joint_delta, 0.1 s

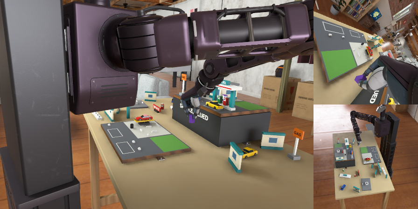R joints 103 44 -118 130 79 -30 -17, 378 -22 963, 26 4 -97, -16 99 0, 3, tips 13 26 104, 13 47 106, 6 37 52, -8 36 47, -18 35 43. Torso joints 684. Base. Camera -191 -519 1187, 62 75 -25, 78 -63 3

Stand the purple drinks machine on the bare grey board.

R491436515472654503292497t501513496i502486495m500500500r500500500l500499501
